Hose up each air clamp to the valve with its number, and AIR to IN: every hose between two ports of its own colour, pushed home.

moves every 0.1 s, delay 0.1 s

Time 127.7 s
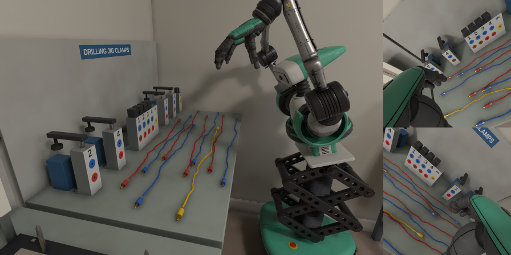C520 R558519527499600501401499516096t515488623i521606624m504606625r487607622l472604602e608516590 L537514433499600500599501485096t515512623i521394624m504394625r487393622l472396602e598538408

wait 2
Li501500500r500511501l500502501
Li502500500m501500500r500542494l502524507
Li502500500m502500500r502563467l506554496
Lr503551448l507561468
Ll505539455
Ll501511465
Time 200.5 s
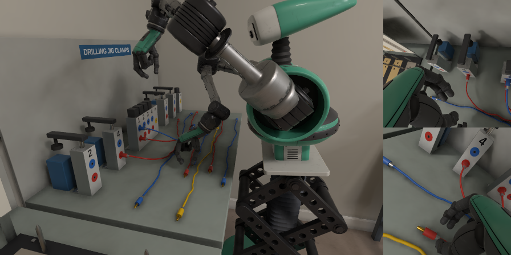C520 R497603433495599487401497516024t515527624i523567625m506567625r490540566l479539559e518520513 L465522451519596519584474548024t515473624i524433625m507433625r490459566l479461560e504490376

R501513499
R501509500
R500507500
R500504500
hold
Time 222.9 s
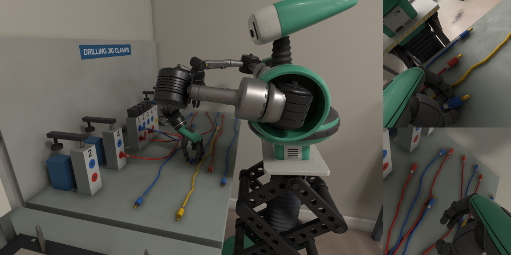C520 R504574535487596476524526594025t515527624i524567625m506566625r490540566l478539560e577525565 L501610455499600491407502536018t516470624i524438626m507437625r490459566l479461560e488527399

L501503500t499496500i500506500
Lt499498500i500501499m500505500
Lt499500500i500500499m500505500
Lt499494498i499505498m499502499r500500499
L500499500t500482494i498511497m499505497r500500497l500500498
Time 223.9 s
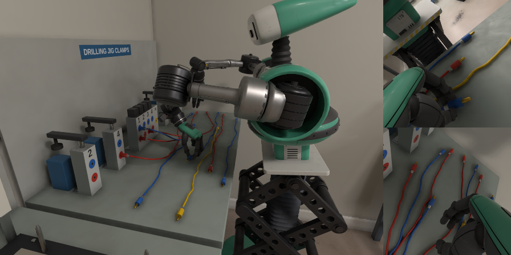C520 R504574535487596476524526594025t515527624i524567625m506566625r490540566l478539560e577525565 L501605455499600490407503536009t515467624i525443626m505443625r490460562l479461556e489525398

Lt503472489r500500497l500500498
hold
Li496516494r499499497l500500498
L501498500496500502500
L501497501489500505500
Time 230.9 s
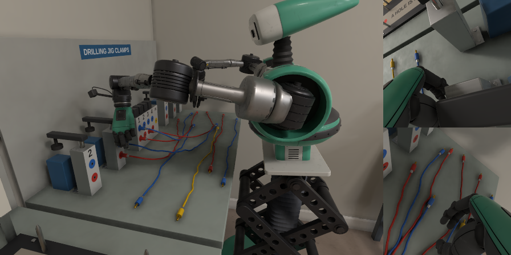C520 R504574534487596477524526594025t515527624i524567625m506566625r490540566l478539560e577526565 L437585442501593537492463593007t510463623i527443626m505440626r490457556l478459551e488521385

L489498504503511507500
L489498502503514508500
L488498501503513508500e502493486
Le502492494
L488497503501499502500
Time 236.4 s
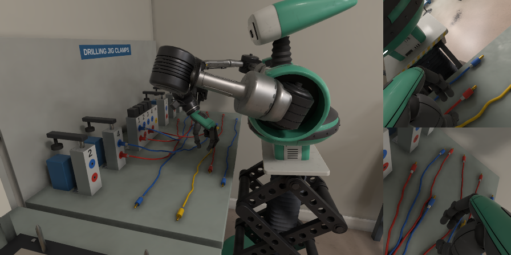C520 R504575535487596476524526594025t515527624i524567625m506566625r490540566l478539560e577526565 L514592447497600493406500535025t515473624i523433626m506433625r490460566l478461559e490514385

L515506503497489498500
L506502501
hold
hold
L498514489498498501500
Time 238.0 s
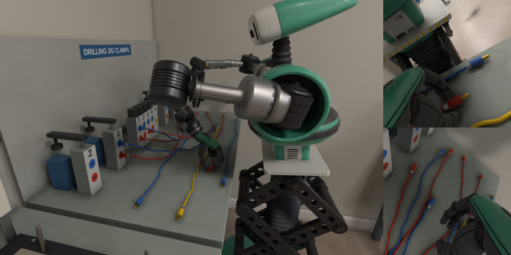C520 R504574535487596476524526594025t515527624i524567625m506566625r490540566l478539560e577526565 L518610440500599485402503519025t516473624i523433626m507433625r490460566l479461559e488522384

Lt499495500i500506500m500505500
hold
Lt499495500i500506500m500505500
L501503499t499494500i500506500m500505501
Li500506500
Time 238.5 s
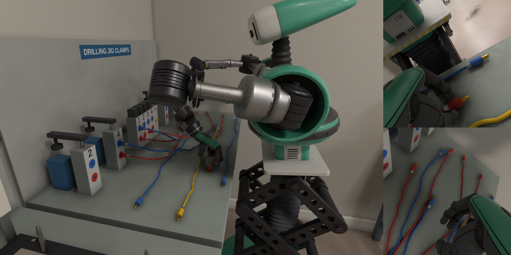C520 R504574535487596476524526594025t515527624i524567625m506566625r490540566l478539560e577526565 L518610440500599485402502519017t516471625i523440626m507439625r490460566l478461559e488522384

Lt499493499i500507499m500505500
Lt500498499i500501499m500506500
hold
Lt500492498i499505499m499502499
Lt501480494i498510497m499505497r500500498l500500498
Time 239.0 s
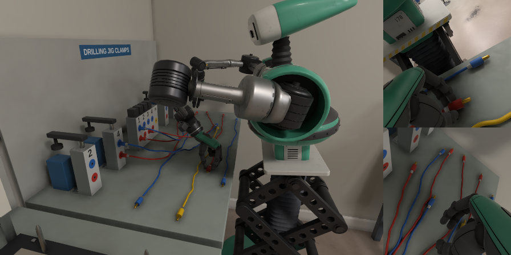C520 R504574535487596476524526594025t515527624i524567625m506566625r490540566l478539560e577526565 L519610440500599485402503519012t515471625i524443625m507445625r490460566l479461559e488522384

Lt503470489i497515495m499509495r500500497l501500497
Lt503468487i497516493m499511494
Lm499512494r500500497l501499497
Lr500500497
Ll500500498
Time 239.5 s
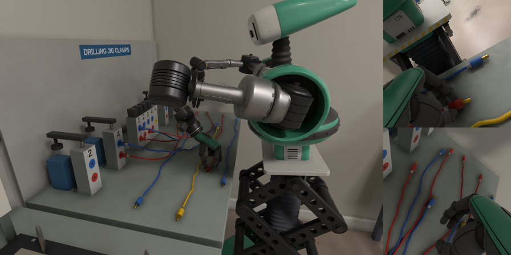C520 R504574535487596476524526594025t515527624i524567625m506566625r490540566l478539560e577526565 L518610440500599485402503519008t515468624i526445626m506445625r490460562l479460556e488522384

Lr500500497l500500498
hold
Li494515494r500499497l500499498
L500499500
L500494500
L500486500t504469488r499499499l500499499
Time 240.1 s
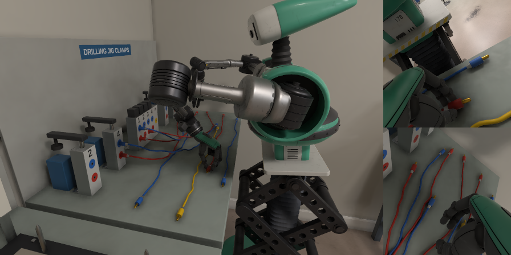C520 R504574535487596476524526594025t515527624i524567625m506566625r490540566l478539560e577526565 L518609440500599485402503519009t515468624i524444626m506445625r491459558l479459552e488522384

L498479500500501500500t503476492i498513495m500509496r499499499
L487472501501504501500t502477492l500499499
L475469502501508503500r500499499
L466473503502513504500i497514495m499510495
L463479504503517505500t503474490i496515494m498512494r500498499e504486505
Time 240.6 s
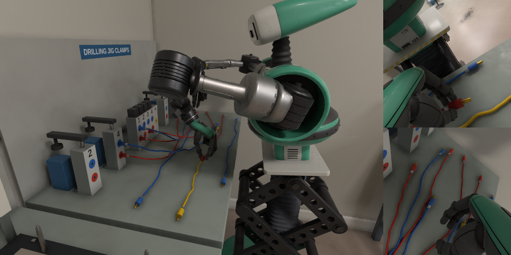C520 R504574535487596476524526594025t515527624i524567625m506566625r490540566l478539560e577526565 L511597440496599487404500527009t515468625i525444626m507444625r490458556l478458551e489516382

L462482504503518505500t503471489i495516494m498513494
L462482504503518506500t504468487i495517493m498514493
L462483503503518506500
L461484503503518506500
L461484503503518506500
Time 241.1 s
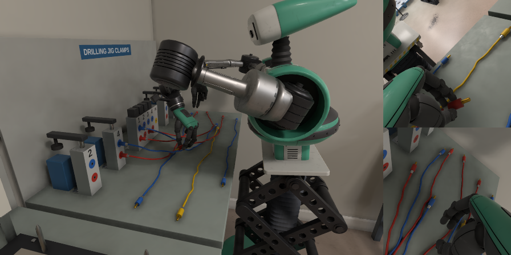C520 R504574535487596476524526594025t515527624i524567625m506566625r490540566l478539560e577526565 L490587442484599496418489556008t514467625i524444627m504445625r490457556l478458551e491511384

L461483503503518506500
L461483501503518506500
L463484497503518506500
L470488484503518506500e504491482
L477492471503518506500e506490467
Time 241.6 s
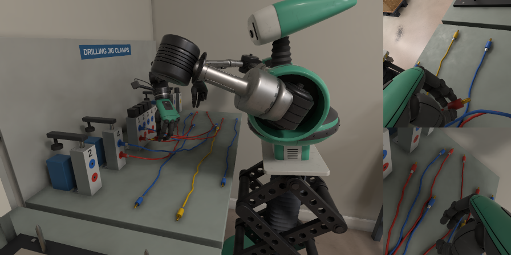C520 R504575535487596476524526594025t515527624i524567625m506566625r490540566l478539560e577526565 L470579442475596508442478578008t514468625i525444627m504445625r490457556l478458551e492508384

L485496461503518506500t504471489i496516493m502512493e508493455
L490499457503518506500t503475491i496514494m502511494e511496450
L492501456503518506500t503476492m501510495e514500448
L490501457503518505500t503473490i497515494m499511494e517504448
L488503458503518505500t504470488i497516493m499513493e520508449
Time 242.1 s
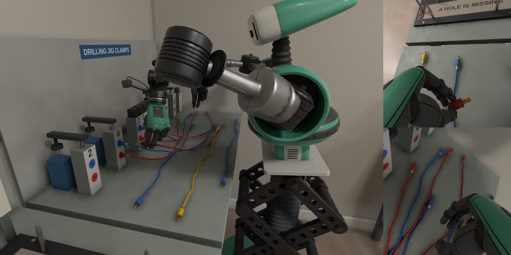C520 R504574535487596476524526594025t515527624i524567625m506566625r490540566l478539560e577526565 L463577421469592523473469591009t514468625i523444626m506445625r490457556l478458551e498506362

L488508459503518505500t504468487i496518493m499514493e522513451
L487517464503518505500t504470489i496516494m499513494e520522456
L485525470503517506500t503472489i497515494m498512494e517531462
L483532476503517506500t504470488i496517493m498513493e516534467
L480534481503517506500t504467486i494518492m498515492e513533476
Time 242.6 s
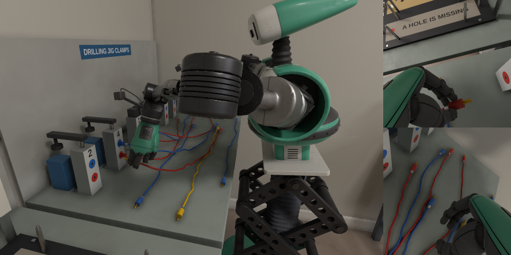C520 R504574535487596476524526594025t515527624i524567625m506566625r490540566l478539560e577526565 L456586403471588538507462592008t514468625i526445626m507444626r490457556l478458551e509515337

L472533488501512504500
L465528495501507502500
L466521502
L472513506500500501500
L484505505
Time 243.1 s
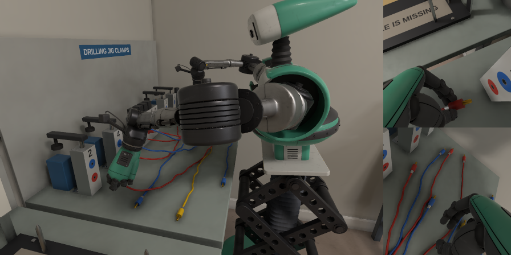C520 R504574535487596476524526594025t515527624i524567625m506566625r490540566l478539560e577526565 L441600400474585545524461589008t514468625i525445626m510445626r490457556l478458551e509525334

L494501502
Lt503470488i496516493m496513493
Lt503475491i496514495m496511495
L499500500
L492500500
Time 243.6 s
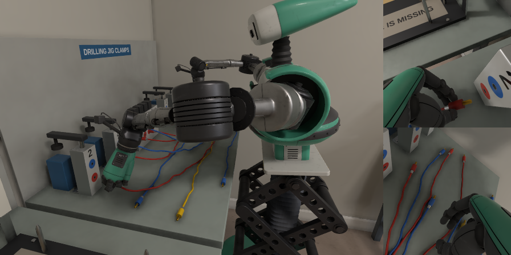C520 R504574535487596476524526594025t515527624i524567625m506566625r490540566l478539560e577526565 L438601400473585545523461589008t514468625i525445627m508445626r490457556l478458551e506525337

L486501499
L485501500
L487500502
L491499503
L494500501
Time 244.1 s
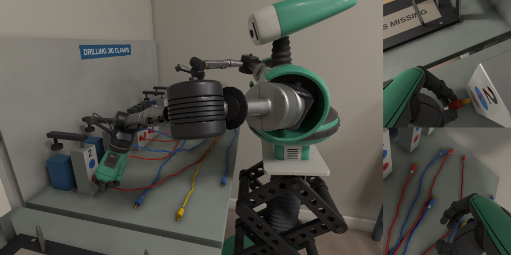C520 R504574535487596476524526594025t515527624i524567625m506566625r490540566l478539560e577526565 L432601400473585545523461589009t514468625i524444627m507445626r490457556l478458551e504525340

L496500501
L497499501
L498499500
hold
hold
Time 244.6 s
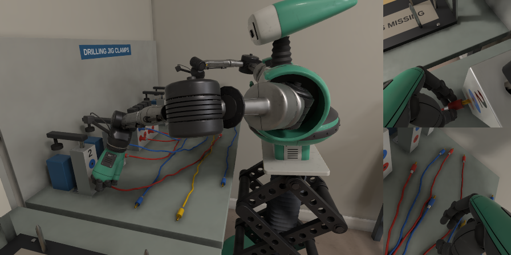C520 R504574535487596476524526594025t515527624i524567625m506566625r490540566l478539560e577526565 L430601401473585545523461589009t514468625i524445627m507445626r490457556l478458551e503525341

hold
hold
hold
L500500499
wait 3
L499498500499498494500
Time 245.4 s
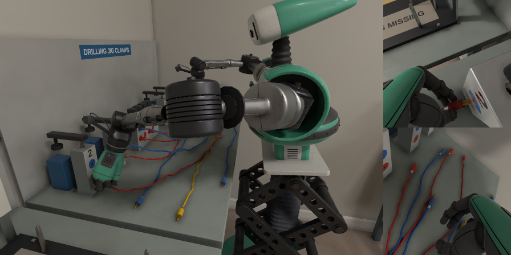C520 R504574535487596476524526594025t515527624i524567625m506566625r490540566l478539560e577526565 L430601401473585545523461589009t514468625i524445627m507445626r490457556l478458551e503525341

L498495501497497488500
L496494503497496485500t504473491i497515494m498512494
L495494504497495485500t505470489i496516493m498514493
L494493504497495486500t505473490i496514494m498513493
L494493504497496487500t506470489i495515494m499514493
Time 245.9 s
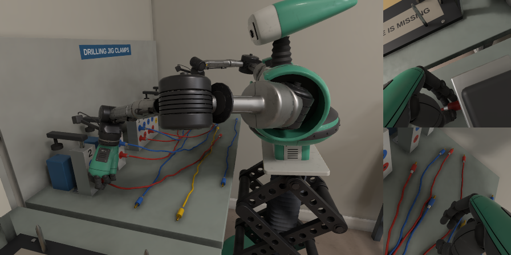C520 R504574535487596476524526594025t515527624i524567625m506566625r490540566l478539560e577526565 L430599401487591540510461592008t512468625i525446626m507444626r490457556l478458551e498524348

L495495503499498492500t506468487i496517493m499515492e491498518
L496498503500499497500t506466486i496518492m499516491e497498508
Le500498502
Lt506466486i492516493m495516492
hold
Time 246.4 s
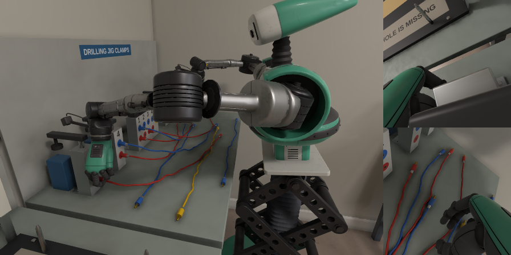C520 R504574534487596477524526594025t515527624i524567625m506566625r490540566l478539560e577526565 L429598401498593538501463593007t513468625i529447626m510444626r490457556l478458551e495524355

L497497504t507462483i490517493m497519490
L496498504500498500500t510458479i491520490m503521488
L493497507500496500500t510457478i490521490
L489495510501494500500m498523487
L489495511501493499500
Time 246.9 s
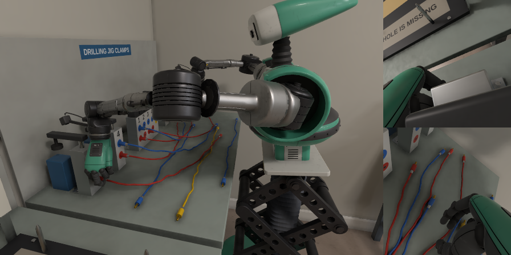C520 R504574534487596477524526594025t515527624i524567625m506566625r490540566l478539560e577526565 L428597402497593537498463593006t510466624i527446627m506443627r490457556l478458551e494524357

L488495510501496501500
L487495510501501504500
L487496507502507506500
L488498505503513508500
L489498503503515509500
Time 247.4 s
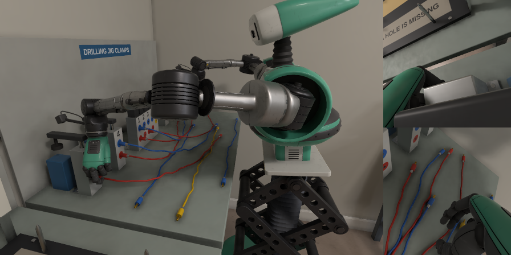C520 R504574534487596477524526594025t515527624i524567625m506566625r490540566l478539560e577526565 L426597403496593537495463593005t510462623i527444627m506440628r490457556l478458551e492524360

L488497502503514508500t510462480i491526488m499526485
L488496503502507505500
L489496504501499502500
L495498502500496500500
L500500500500496499500
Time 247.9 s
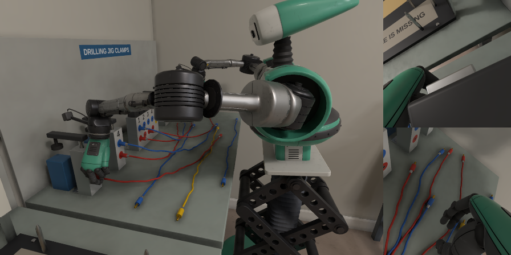C520 R504574534487596477524526594025t515527624i524567625m506566625r490540566l478539560e577526565 L426597403496592539510461592006t511463624i525443627m505442628r490457556l478458551e494524356

L503502499499496498500
L504502499499496497500
L504502499
hold
hold
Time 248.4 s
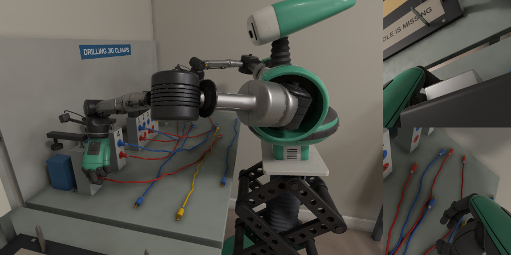C520 R503575535487596476524526593025t515527624i524567625m506566625r490540566l478539560e577526565 L427597403497592538502462592006t512464624i525444627m506442628r490457556l478458551e494524356

Lt508464482i493523490m499522487r500501501
Lt505481492i497508496m500510493r500502503l500500502
Lt503501499i499496498m500496497r500501505l501503505
Lt503509500i499489499m500491498r500502506l501503507
Lt502509500i499488499m500490499r500501504
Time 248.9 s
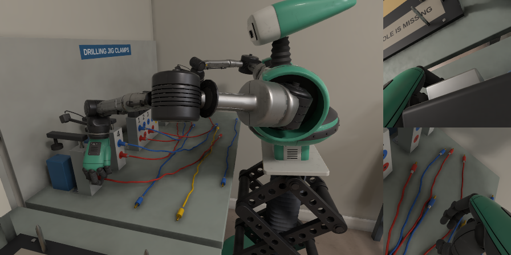C520 R504575535487596476524526594025t515527624i524567625m506566625r490540566l478539560e577526565 L427597403497592538502462592010t514466624i525442626m506441625r490458560l479460554e494524356

Lt501508500i499492499m500493500l500500504
Lt500503500i499498500m500498500r500500502l500500502
Lt500500501i499501500m500501500r500500502
Lt500499500r500500502
Lr500500502
L502495500
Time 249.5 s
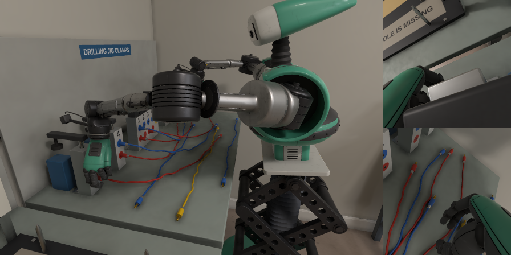C520 R504574535487596476524526594025t515527624i524567625m506566625r490540566l478539560e577526565 L428597402497592538502462593026t515474625i524433625m506433625r490459564l479461559e494524356

L503489499
L509483497
L518479496
L528480493e514489479
L535486491e518491473
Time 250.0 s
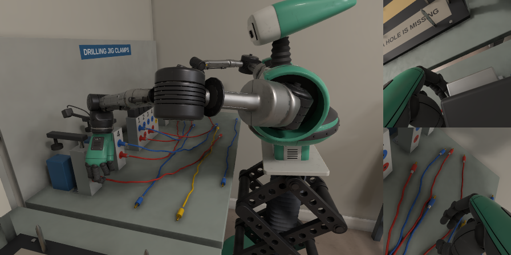C520 R504575535487596476524526594025t515527624i524567625m506566625r490540566l478539560e577526565 L432591401497593538502462593025t515473624i523433625m506433625r490459566l479461560e497521352

L540491489e519497471
L542495488e521501470
L533494491
L517498495
L504499499
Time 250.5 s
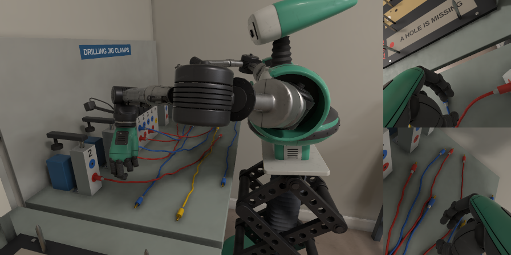C520 R504574535487596476524526594025t515527624i524567625m506566625r490540566l478539560e577525565 L451586397496592538502462593025t515473624i523433625m506434625r490459566l479461560e507519338

hold
hold
L503501501498493498500
L506502501495486497500
L506503502494482497500
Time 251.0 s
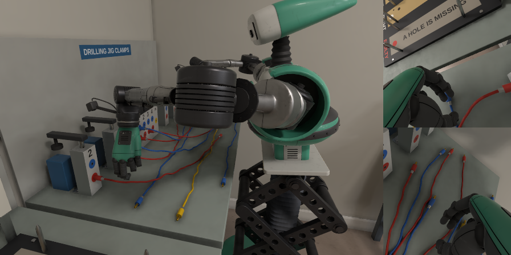C520 R504575535487596476524526594025t515527624i524567625m506566625r490540566l478539560e577525565 L452586396497593538501462593025t515473624i523433625m506434625r490459566l479461560e507519338

L506504502494482498500
L506504502494482498500
L506503502495482497500
L506503502495482497500
L506503502494483497500e492498514
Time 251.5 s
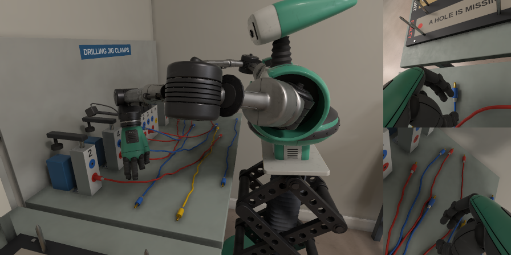C520 R504574535487596476524526594025t515527624i524567625m506566625r490540566l478539560e577525565 L455588397491596525466473590025t515473624i523433625m506434625r490459566l479461560e502518344

L506503502494483497500e493497513
L505503503494482497500
L506503503494482497500
L506504502494483498500
L506504501495483498500
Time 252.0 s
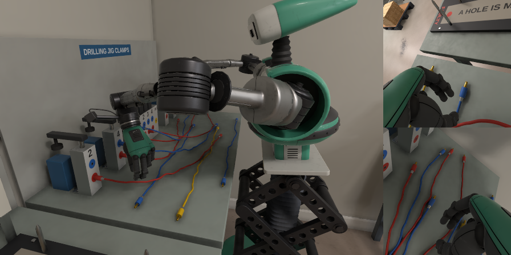C520 R504574535487596476524526594025t515527624i524567625m506566625r490540566l478539560e577525565 L458590398491599512438485577025t515473624i523433625m506434625r490459566l479461560e498518351

L505504502495482497500
L505503502495482497500
L505503502494482497500
L505503502494483497500
L506504502495483497500
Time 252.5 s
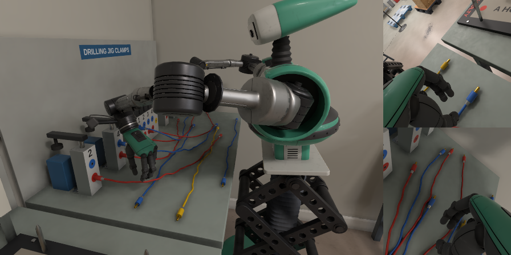C520 R504574535487596476524526594025t515527624i524567625m506566625r490540566l478539560e577525565 L461592398494600499416495554025t515473624i523433625m506434625r490459566l479461560e495520355

L506504502495482498500
L505503502495483498500e497501506
L503502501496490498500
hold
hold
